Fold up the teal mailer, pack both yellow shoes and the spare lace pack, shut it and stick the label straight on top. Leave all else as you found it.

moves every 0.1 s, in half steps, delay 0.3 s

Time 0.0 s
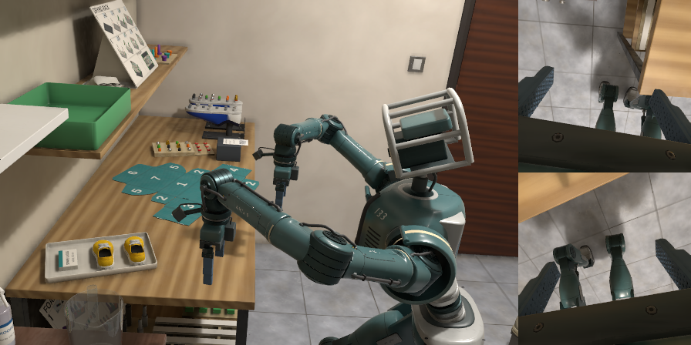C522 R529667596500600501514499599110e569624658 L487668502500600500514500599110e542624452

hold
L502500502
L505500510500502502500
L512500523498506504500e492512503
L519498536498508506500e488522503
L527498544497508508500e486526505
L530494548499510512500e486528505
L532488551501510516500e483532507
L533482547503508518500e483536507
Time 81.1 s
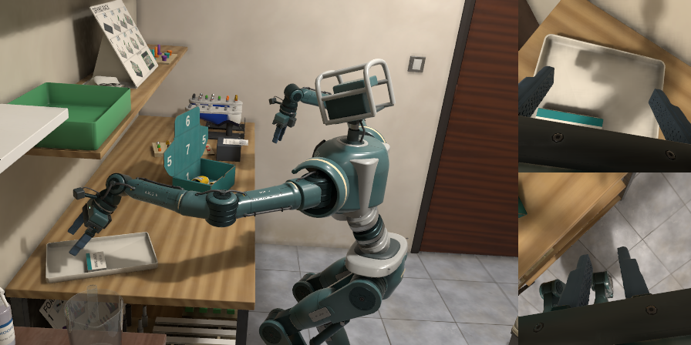C522 R531667744478597512548500588030e608634767 L384691558440577477463500593106e489653550

hold
hold
hold
L500524496
L503546492
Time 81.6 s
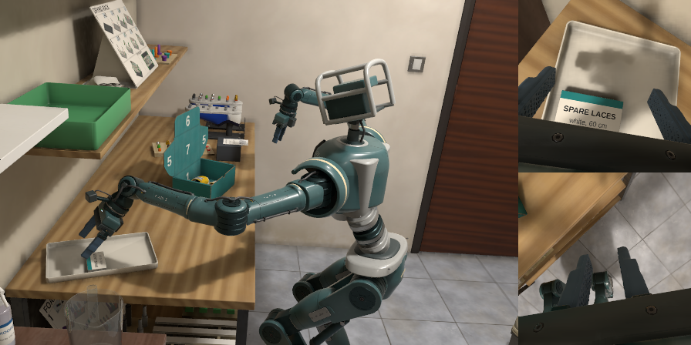C522 R531667744478597512548500588030e608634767 L391691555440577477463500593106e494653543

L502546494500498500500
L502534498
L500530502
L500530500
L500524500
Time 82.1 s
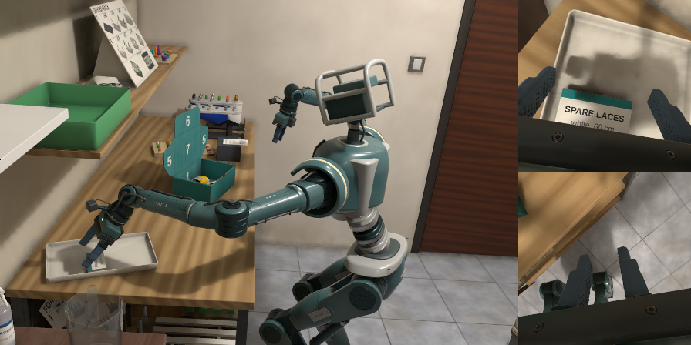C522 R531667744478597513548500588030e608634767 L392699554440577476463500593106e495655542

hold
hold
hold
L500494500
L500470500
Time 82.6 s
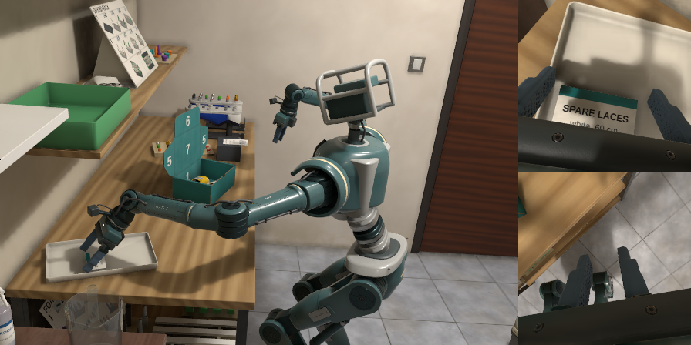C522 R531667744477597512548500588030e608634767 L392702554440575474463502593106e495656543

L498446500
L500442502
L500464502
L500490500500500500500
hold
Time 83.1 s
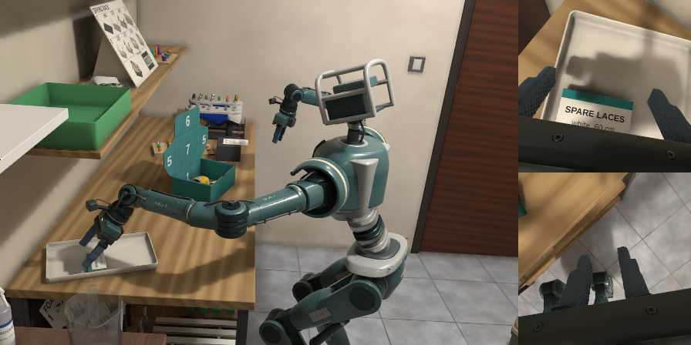C522 R531667744478597513548500588030e608634767 L392696554440576476463500593106e495655542

hold
L510498505500526496466
L519496510501552492500
L525496510501560492500
L527496514501560490500
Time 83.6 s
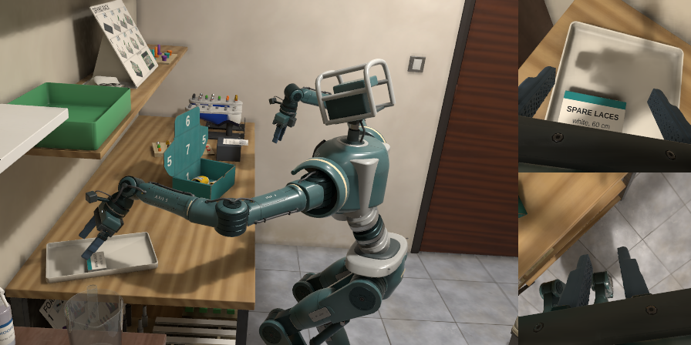C522 R531667744478597512548500588030e608634767 L392691555440577478466500594106e495654542

L527498512501560490500
L527498510499562492500
L527500508497562492500
L529502510497560492500
L529506510495560492500e492494505
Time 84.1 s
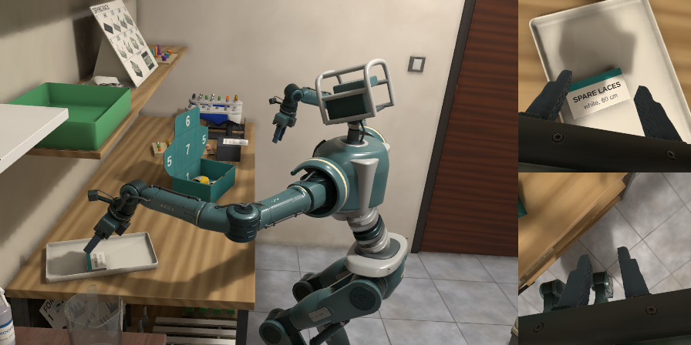C522 R531667744478597512548500588030e608634767 L399690558444582512522501598072e502653535

L531506508495562492500
L532504506494562494500
L530504504494556494500
L518502503496534496500
hold
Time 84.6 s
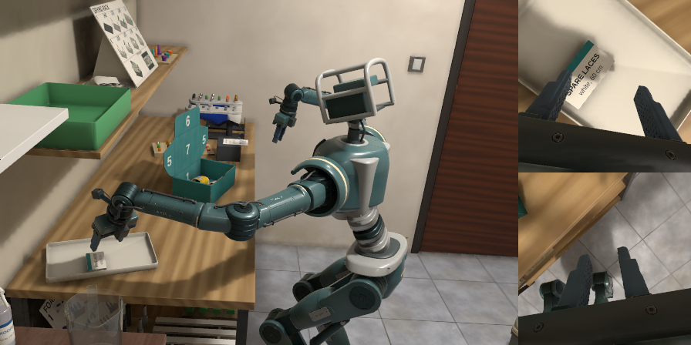C522 R531667744478597512548500588030e608634767 L407691560465587536572500569072e501652535

hold
L500502500500500500500
hold
L500500500
B497504497
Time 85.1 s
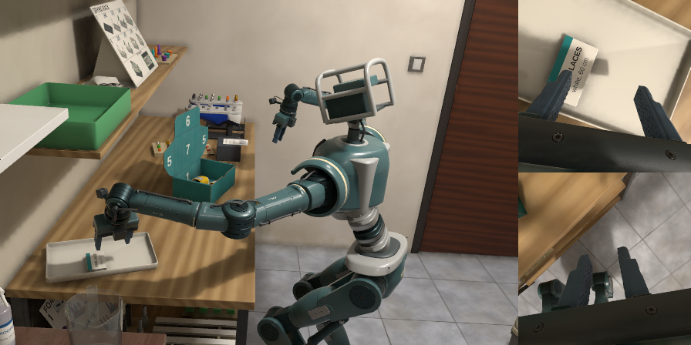C522 R531667744478597512548500588030e609634767 L411692560475588540585500553072e499652538

B493511491
B488518485
B484524480
B480529476
B479532474
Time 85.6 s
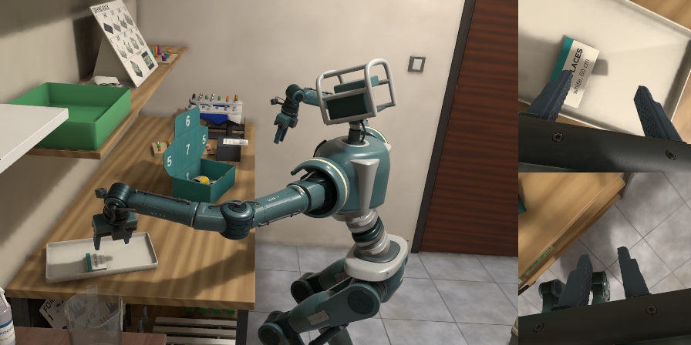C522 R533667741478597513549500587030e610634765 L410692560476588540586500551072e498653537

B479532473
B479531474
B481528476
B484523480
B489517485
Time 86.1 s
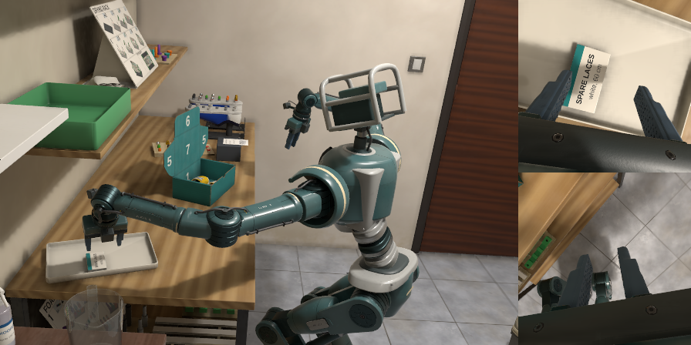C522 R545667727479597515557500582030e623634743 L404692558480588543590500543072e490653527

B493510492
hold
hold
hold
hold
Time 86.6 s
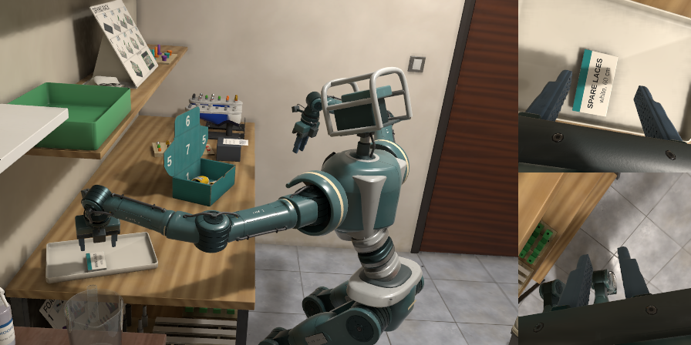C522 R551667717480597516562500578030e632634727 L401692557483588544593500537072e484653520

hold
L494526494
L491550489
L495552492
L498538498
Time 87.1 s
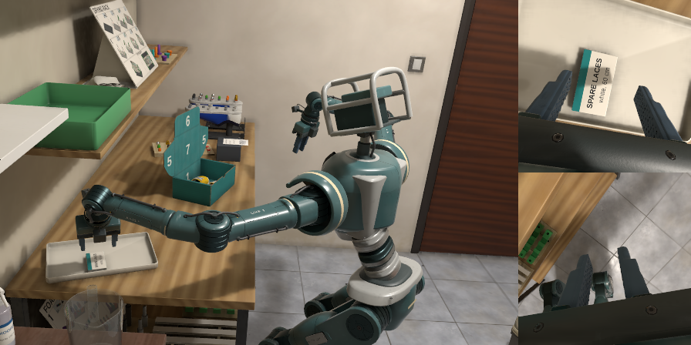C522 R551667718480597516562500579030e632634727 L401692557482588544593500537072e484653520

L500532498
L500530500
L500518500
L500506500
hold
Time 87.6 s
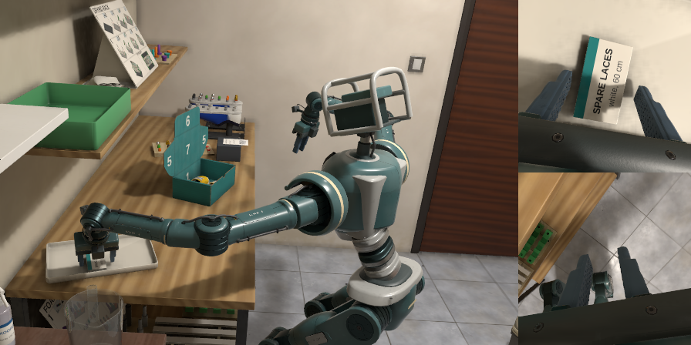C522 R551667717480597516562500579030e632634727 L400704556483588544593500537072e484656521

hold
L500504500500500500497
hold
L500502500498500498497
hold
L502502500500500500497
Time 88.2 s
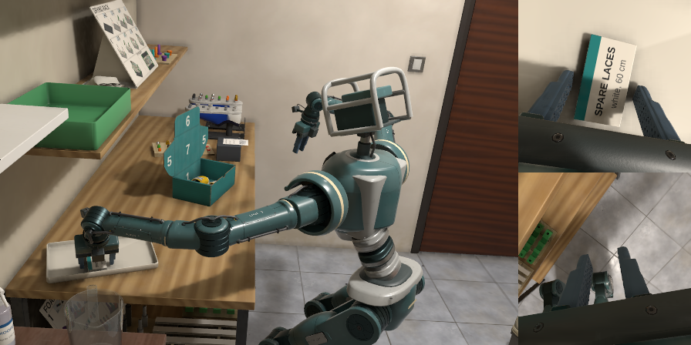C522 R551667717480597516562500579030e632634727 L400706556482588544593501537069e484656521

hold
L500502500500500498497
hold
L500504500500500500497
hold
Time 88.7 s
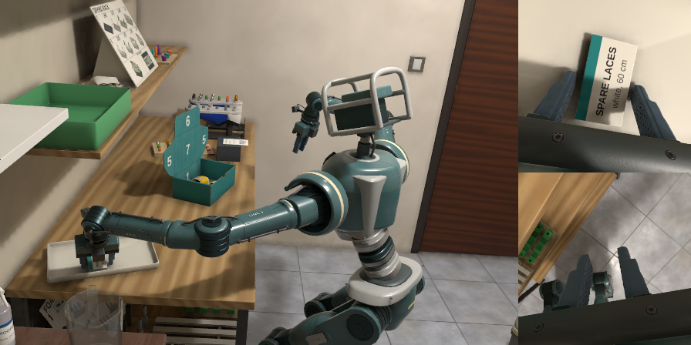C522 R551667717480597516562500579030e632634727 L400706556482588544593500537061e484656520

L500502500500500500497
hold
L500502500500500498497
hold
L500504500500500500497
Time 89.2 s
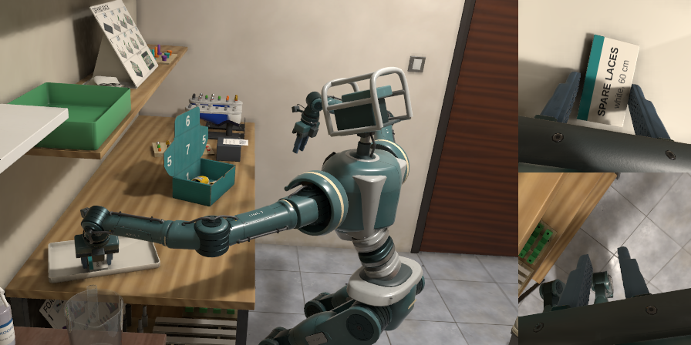C522 R551667717480597516562500579030e632634727 L400706556482588544593501538055e484656520

hold
L502502500500500498497
hold
hold
hold
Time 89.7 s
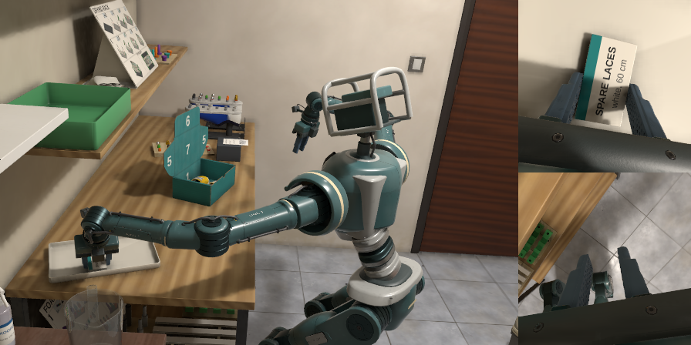C522 R551667717480597516562500579030e632634727 L400706556482588544593500538049e484656521

L504458504
L511418513
L533418537500496500500
L556448560500494500500
L567466569500492500500
L571472574500492500500
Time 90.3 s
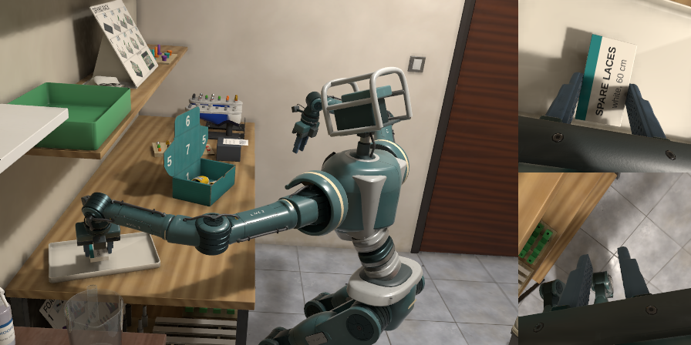C522 R551667717480597516562500579030e632634727 L402694558482588544592500538049e485654520

L568476577500492500500
L566478579500492498500
L560482585502490498500
L553486590502486500500
L545490596500484500500e471498532
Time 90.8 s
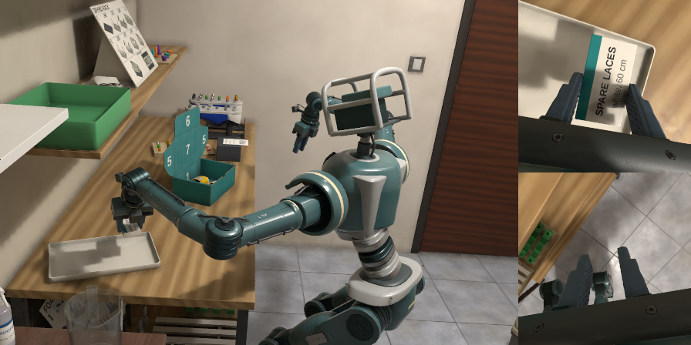C522 R551667717480597516562500579030e632634727 L421686578478589541589501545049e491652511

L537494597500482498500e464496545
L533496599500480498500e460500555
L533498599500480500500e459500565
L531498599500480500500
L531498599500480500500
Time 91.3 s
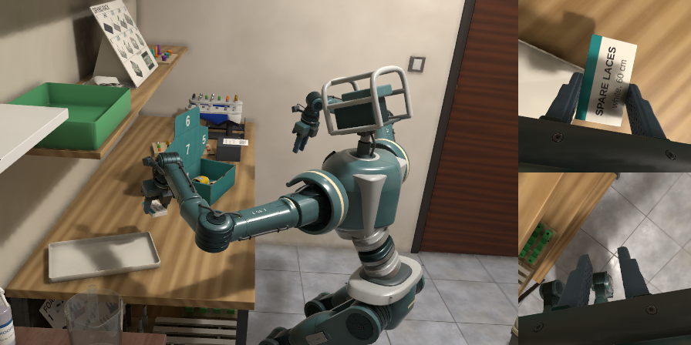C522 R551667717480597516562500579030e632633727 L434682604473588538581500558049e486651518

L531498599500480500500
L533498599502480500500
L533498599502480500500
Re500502500 L531498599500480500500e486488605
L531496599500480500500e494482610
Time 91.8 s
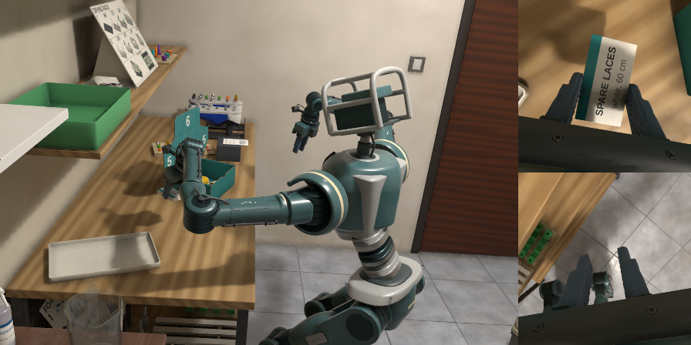C522 R551667717480597516562500579030e632634727 L442682632466588532569500573049e475652540

L533496599500480500500
L533498599500482500500
L533498599502482500500
L531498599502480500500
L533498599500480500500
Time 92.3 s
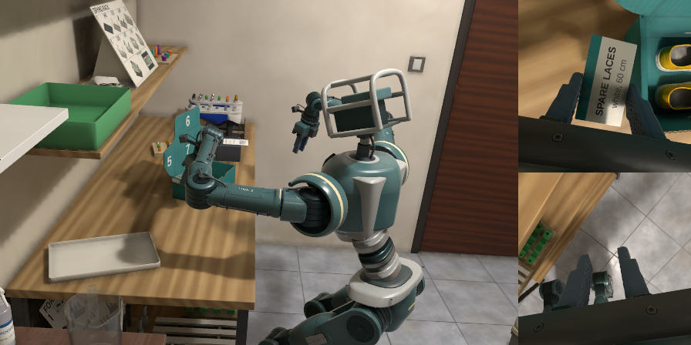C522 R551667717480597516562500579030e632635727 L451681660461589525553500585049e472649570

L533498599500480502500e553482614
L531496593500482502500e560482601
L520496556502490500500
hold
L496502500
